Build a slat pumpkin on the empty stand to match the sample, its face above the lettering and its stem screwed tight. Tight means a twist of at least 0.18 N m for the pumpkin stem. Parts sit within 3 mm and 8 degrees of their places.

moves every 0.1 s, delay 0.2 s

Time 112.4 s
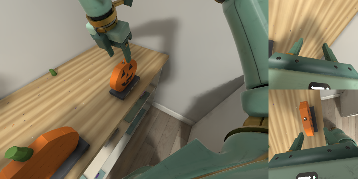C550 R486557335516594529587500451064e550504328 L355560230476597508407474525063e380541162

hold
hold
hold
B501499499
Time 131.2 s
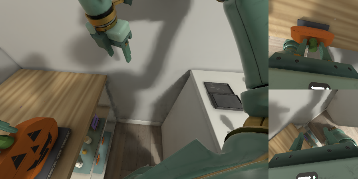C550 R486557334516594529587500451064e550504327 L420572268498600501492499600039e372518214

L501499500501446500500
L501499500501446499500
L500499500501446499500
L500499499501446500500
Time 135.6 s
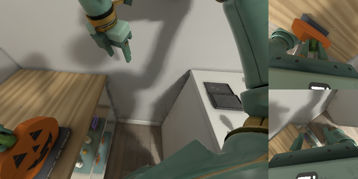C550 R486557334516594529587500451064e550504327 L421571268496600501493499600025e371523216

L500501498499555500500
L500501497498555501500
L501501497498556501500
L501501497498556501500
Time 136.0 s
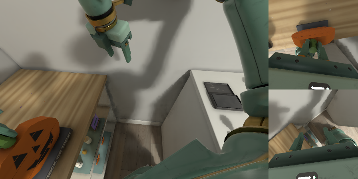C550 R486557334516594529587500451064e550504327 L421571268497600502558500581025e371528217

L501501496498556500500e500518505
L501501496498551500500
L501501497498538500500
L501501497498525500500e500501501
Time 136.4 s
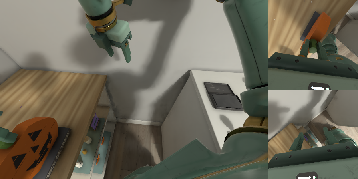C550 R486557334516594529587500451064e550504327 L421571268497600502599503516025e370534219

L501501497499520501500
L501501497499519501500
L501501497499519500500e501501501
L501501497499523500500e500497498
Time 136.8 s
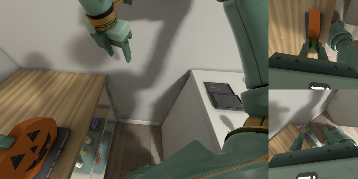C550 R486557334516594529587500451064e550504327 L421571268497600501596503473025e371536219

L501501497498536501500e500497500
L501500497498548501500e500499501
L501501497498554501500
L501500497498555500500
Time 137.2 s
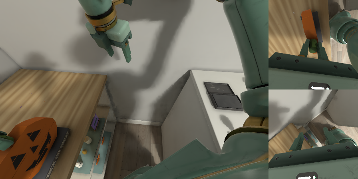C550 R486557334516594529587500451064e550504327 L421571268497600501580503440025e371536220

L501500498498555500500
L501500498499549500500
L501500498499530501500
hold
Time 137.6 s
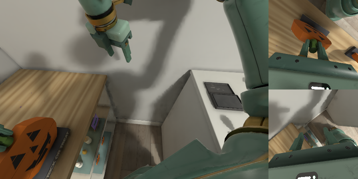C550 R486557334516594529587500451064e550504327 L421571268497600500515501401025e371540221

hold
L501500499500500500514
hold
hold
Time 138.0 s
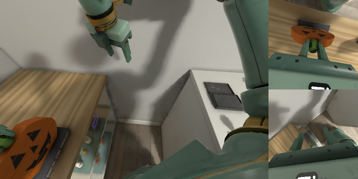C550 R486557334516594529587500451064e550504327 L421571268497600501489500401025e371542222

hold
hold
L500499499500485500500
L500499499501463500500
L500499500502449500500
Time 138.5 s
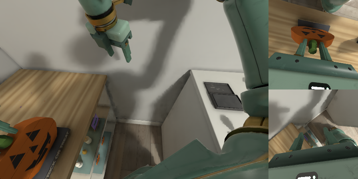C550 R486557334516594529587500451064e550504327 L421571268497600501491500400039e371541222

L500499500502446499500
L500499500502446499500
L500500500502446499500
L501500500502446500500
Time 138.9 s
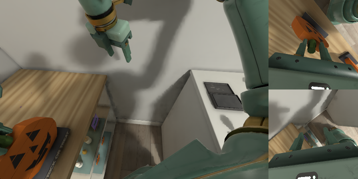C550 R486557334516594529587500451064e550504327 L421571268497600501558502419039e370534219

L501499499501446500500
L500499499501446500500
L500499500502446499500
L500499500502446500500
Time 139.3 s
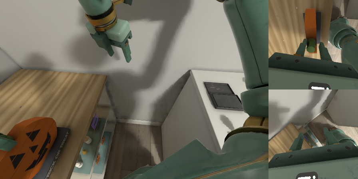C550 R486557334516594529587500451064e550504327 L421571268497600500599503484039e371528217

L500499499502446500500
L501499499502446500500
L501500499501446499500
L500500500501446499500
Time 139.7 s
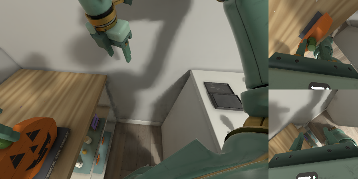C550 R486557334516594529587500451064e550504327 L421571268497600501587502550039e371524216

L500499500501446500500
L500499500501446500500
L501499500501446500500
L500499500502446500500
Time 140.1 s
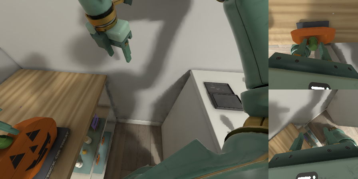C550 R486557334516594529587500451064e550504327 L421571268496600501516500599039e372518214

L500499499502446500500
L500500499501446499500e505484496
L501500499501446499500
L501499500501446500500
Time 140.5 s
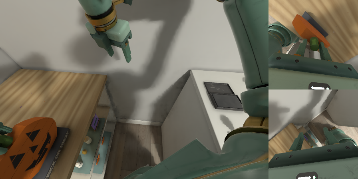C550 R486557334516594529587500451064e550504327 L420572267496600501442497581039e374512213

L501499500501446500500
L500499500502446500500
L500499499502446499500
L500499499501446499500e503494498
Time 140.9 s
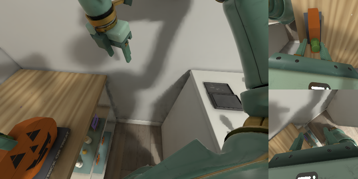C550 R486557335516594529587500451064e550504327 L420572268496600500401496516039e376506212

L500499499501447499500e501500500
L500500500501462500500
L500500500501483500500e499502500
L501499499500496500500
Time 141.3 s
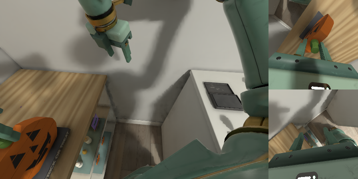C550 R486557334516594529587500451064e550504327 L420572267497600500413497450039e377504211

hold
L500500500
L500500500500500500460
hold
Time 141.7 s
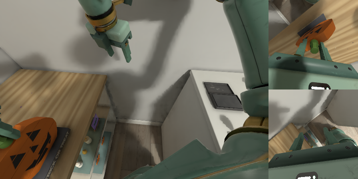C550 R486557334516594529587500451064e550504327 L420572267497600500422497437039e377505211

hold
hold
L501499500500501500500
L501499500500517500500
L501499500499539500500
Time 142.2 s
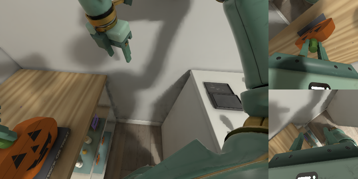C550 R486557334516594529587500451064e550504327 L420572268497600500422497437026e377505211

L501499500499553501500
L501499500499557500500
L501499500499558500500
L500500500499557500500
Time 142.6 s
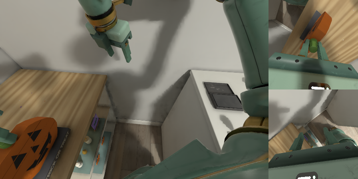C550 R486557334516594529587500451064e550504327 L420572267497600500401497488025e375510212

L501500500499557500500
L501499499499557501500
L501499499499558501500
L501500499499558500500
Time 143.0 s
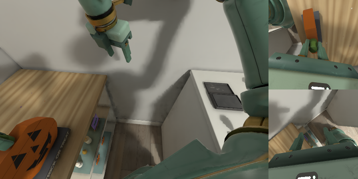C550 R486557334516594529587500451064e550504327 L420572268497600500418498557025e373515213

L501500499499557500500
L501500499499557500500
L501500499498557500500
L501500499498557500500
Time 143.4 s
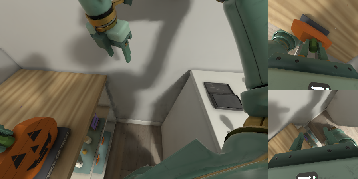C550 R486557334516594529587500451064e550504327 L420572268497600500486499599025e372521215

L501500499498557500500
L501500499498557500500
L501500498498557500500
L501500498498557501500
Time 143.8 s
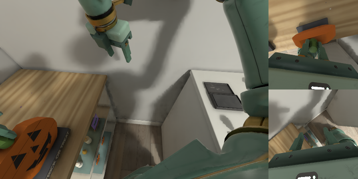C550 R486557334516594529587500451064e550504327 L420572268497600500571502570025e371528217

L501500498498557501500
L501500498498557500500
L500500498498557500500
L501500498498557500500e500508503
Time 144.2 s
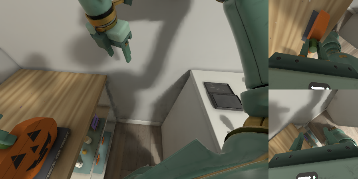C550 R486557334516594529587500451064e550504327 L420572268497600500600503496025e370534218

L501500498498557500500e500501501
L501500498498557500500
L501500498498557500500
L502500498498557500500
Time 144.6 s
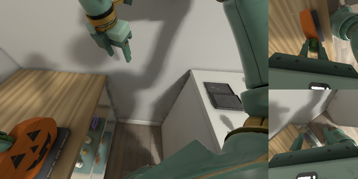C550 R486557334516594529587500451064e550504327 L420572268497600500572503431025e371536219

L502499498498541500500
L502499498499519500500
hold
hold
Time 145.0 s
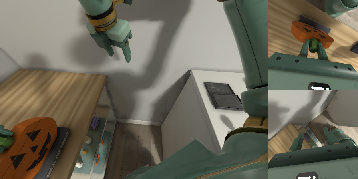C550 R486557334516594529587500451064e550504327 L420572268496600501504501400025e371541221

L501499499500500500500
hold
hold
L501499499
hold
L501499499500500500500
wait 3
L501499499500500500515
L501499499500500500514
